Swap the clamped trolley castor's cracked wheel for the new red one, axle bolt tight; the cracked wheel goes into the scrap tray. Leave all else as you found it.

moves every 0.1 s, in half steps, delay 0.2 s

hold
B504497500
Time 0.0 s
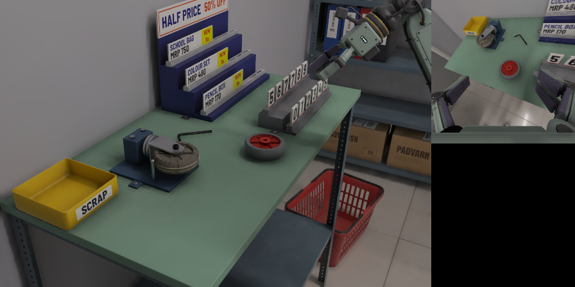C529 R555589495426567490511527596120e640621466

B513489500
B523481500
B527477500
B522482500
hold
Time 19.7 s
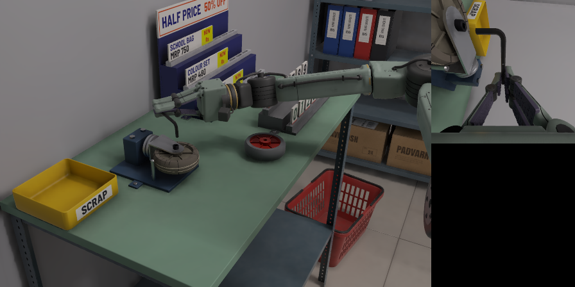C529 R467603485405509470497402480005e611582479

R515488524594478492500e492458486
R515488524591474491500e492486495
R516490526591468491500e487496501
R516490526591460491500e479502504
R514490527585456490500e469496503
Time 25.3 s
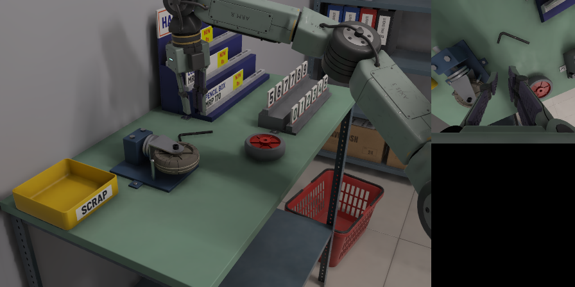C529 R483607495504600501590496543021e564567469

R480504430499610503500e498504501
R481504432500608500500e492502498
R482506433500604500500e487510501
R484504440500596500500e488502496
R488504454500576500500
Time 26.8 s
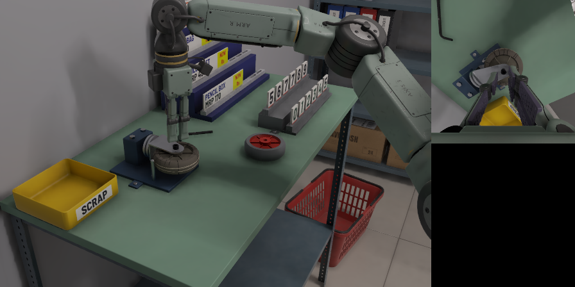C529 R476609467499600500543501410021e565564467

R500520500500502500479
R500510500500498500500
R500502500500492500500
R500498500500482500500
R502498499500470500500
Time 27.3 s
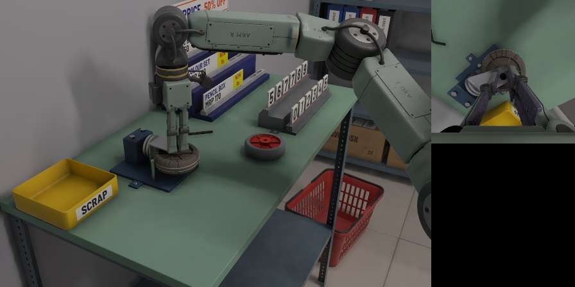C529 R476615466500600500537501407018e565566469

R502498499500438500500
R502498499499408498500
R502498499499392498500
R502498499500386500500
R502498499500386500500
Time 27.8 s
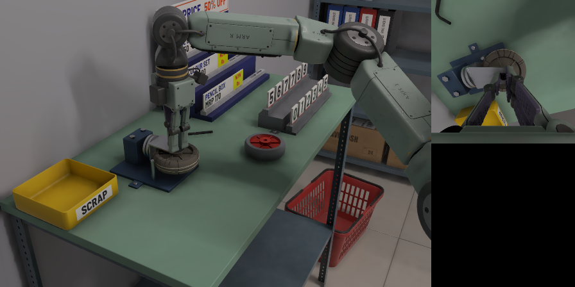C529 R475615466500600500572501430010e565568470

R502498499499386498500
R503498501499388498500
R503498501500386500500
R503498501500384500500
R503498501499390498500
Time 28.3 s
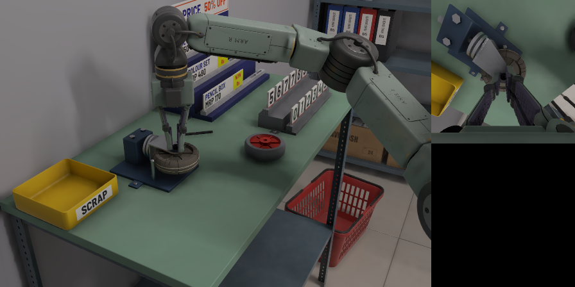C529 R475615466500600500598500522010e564574472

R501498502499388498500
R501498502500388500500
R501498502500388500500e500502500
R501498502500388500500
R501498502500390500500
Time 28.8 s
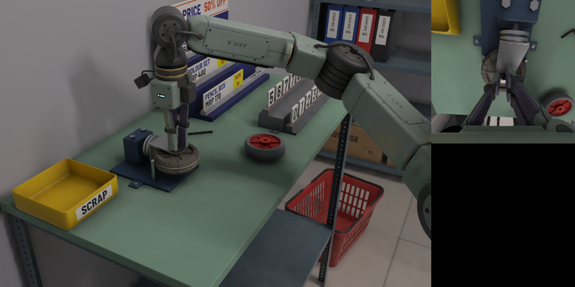C529 R475615466500600500534500594010e562578473

R501498502500388500500
R499498503500388500500e501488497
R499498503500386500500
R499498503500388500500
R498498501500388500500
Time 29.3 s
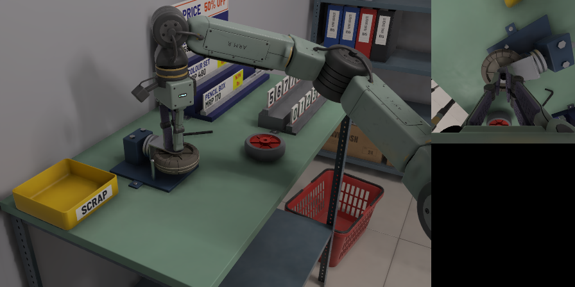C529 R476615466500600500439500579010e562579473

R498498501500388500500e499496498
R498498501500388500500e505486497
R498498501500388500500
R498498501500386500500
R498498501500388500500e499496498
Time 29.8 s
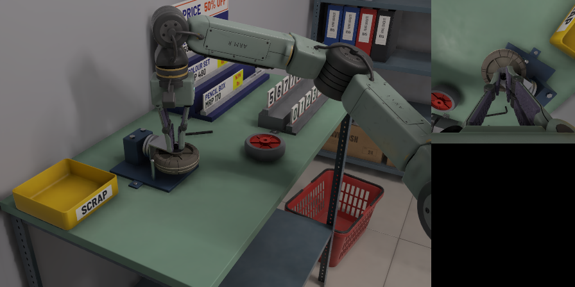C529 R476615466500600500400500493010e562579473

R497500499500386500500e502486496
R499500498500386500500
R499500498500394500500
R499500498500432500500
R499500498500474500500
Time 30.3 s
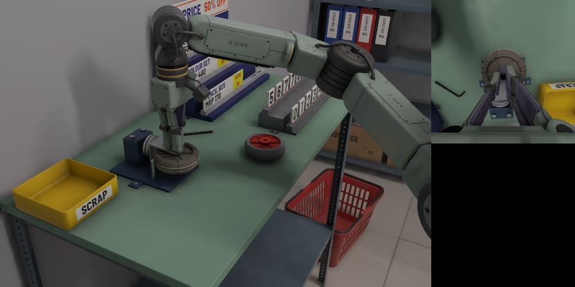C529 R476615467500600501462500408010e562579473

hold
hold
R499500498500516500510
R499500498500536500500
R499500498500568500500
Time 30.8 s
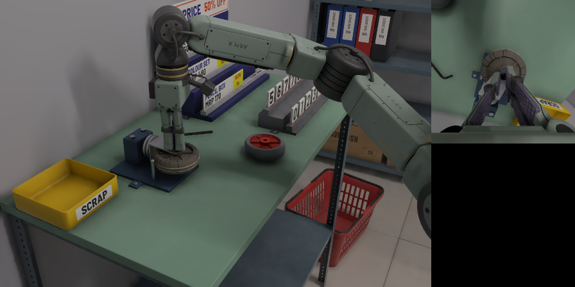C529 R476615467500600501481500402010e562579473

R500502500500594500500
R501500502500610500500
R501498502500612500500
R500498500500612500500
R500500500500612500500
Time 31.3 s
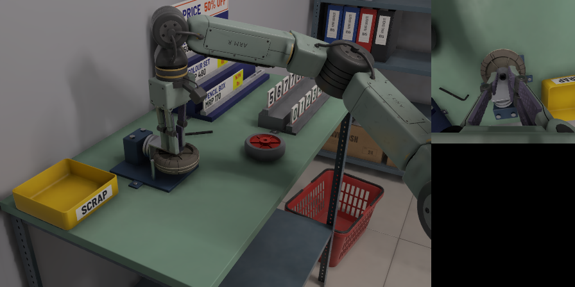C529 R476615466500600501428500431020e563577472

R500500500500610500500
R502500499500610500500
R500500500501612502500e508472490
R500500500500610500500
R500500500500610500500
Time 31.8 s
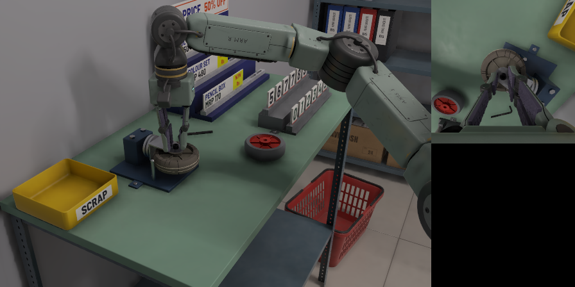C529 R476615466501600500405501532020e564571470

R500500500500612500500e503498501
R500500500501608502500
R500500500500608500500e503500501
R500500500500610500500e499506503
R500500500500612500500
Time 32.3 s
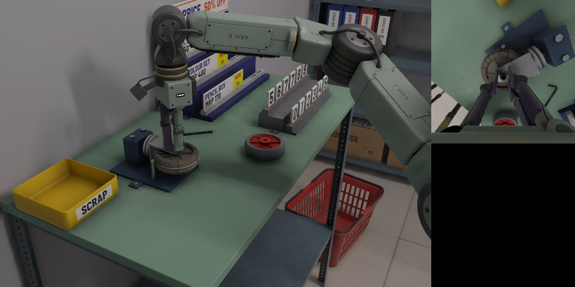C529 R476615466500600500465500594020e565568470

R500500500500610500500e503494498
R500498500500610500500e501504502
R500500500500612500500
R500502500500612500500e501502502
R500500500502610499500e501504502
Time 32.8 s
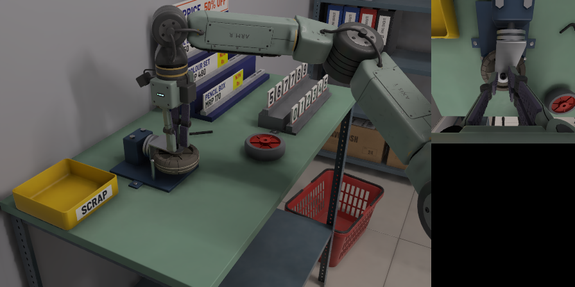C529 R476615466500600499557501582020e565568470

R500500500502610499500
R500500500500612500500e501504502
R500500500500608500500
R501500502500610500500e500500500
R500498500500612500500e499504503
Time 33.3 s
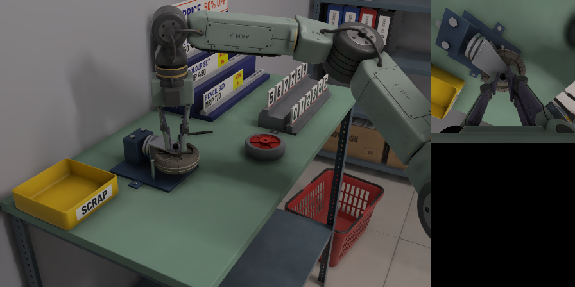C529 R476615466500600500600500497020e565568470

R500500500500612500500
R500502500500604500500
R500500500500568500500
R500498500500526500488
R500500500500502500500
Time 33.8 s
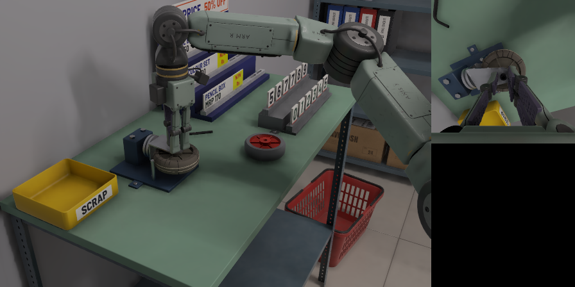C529 R476615466500600500554500416020e565567469

R500500500500490500500
R500498500500482500500
R500498500500470500496
R502498499500438500500
R502498499500406500497e495526510
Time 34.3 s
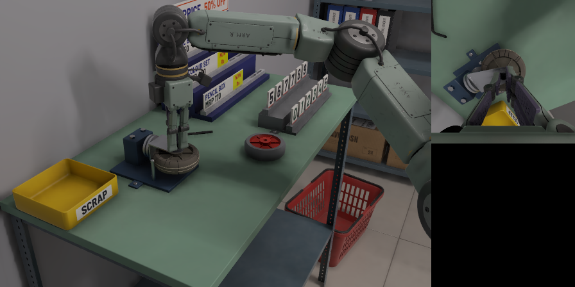C529 R475615466500600500552500414010e565567469

R502498499500392500497
R502498499500388500500
R502500499500390500500
R502500499500388500500
R502500499499386498500
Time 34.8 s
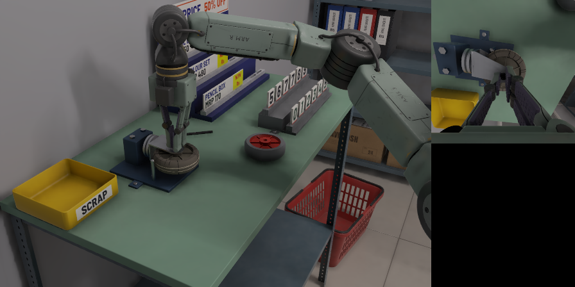C529 R475615466499600500596501472009e564572471

R503500501499386498500
R503500501500388500500
R503500501500386500500
R501500502500390500500
R501500502500388500500e496504500
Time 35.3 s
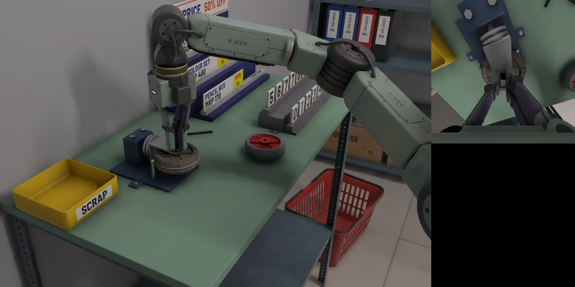C529 R475615466500600500568501573009e562578473

R501500502500390500500e502494499
R501500502500388500500
R501500502500388500500
R501500502500388500500e497500499
R499500503500388500500e501492497
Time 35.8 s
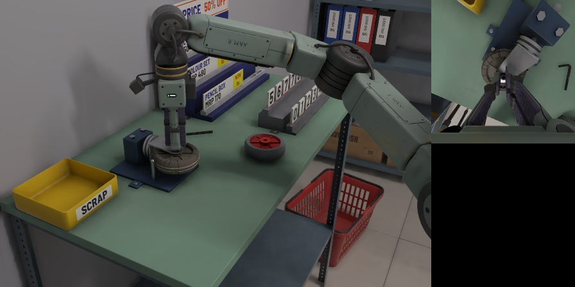C529 R476615466500600500485500599009e562578473

R499500503500390500500
R499500503500390500500
R498500501500388500500e502496499
R498500501500386500500e505486497
R498500501500388500500
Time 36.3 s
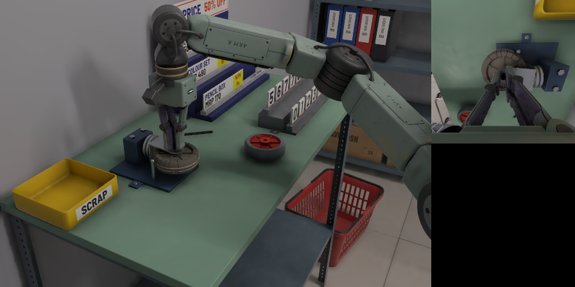C529 R476615466500600500409500542009e562579473

R498500501500388500500
R498500501500388500500
R498500501500388500500e503492498
R500502500500386500500
R500502500500386500500
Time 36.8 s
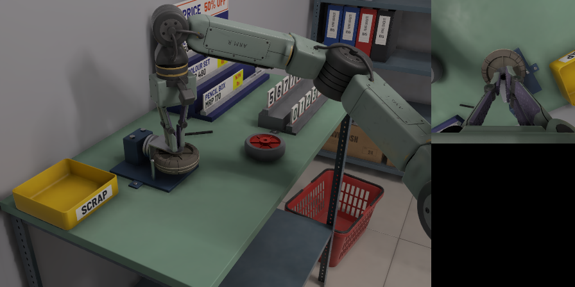C529 R476614466500600500415500447009e562579473

R499502498500394500500
R499502498500434500500
R499502498500472500500
hold
hold
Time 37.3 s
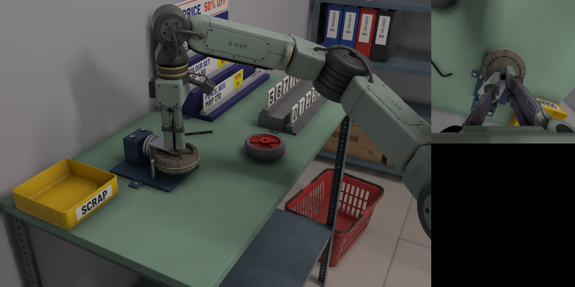C529 R476614467499600500487500401009e562580473

R500502500500516500511
R500502500500536500500
R500502500500568500500
R500502500500596500500
R500498500500608500500
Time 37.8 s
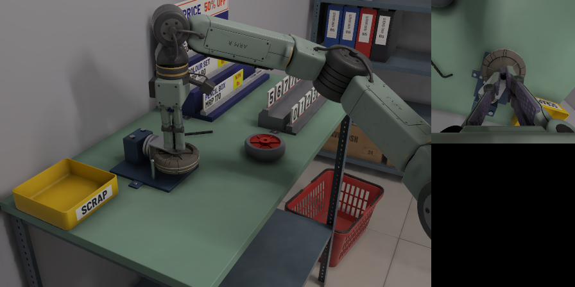C529 R476614467500600500479500402014e562580473

R500498500500610500500
R500500500500612500500e506476494
R500500500500612500500
R500500500500612500500
R500500500500612500500
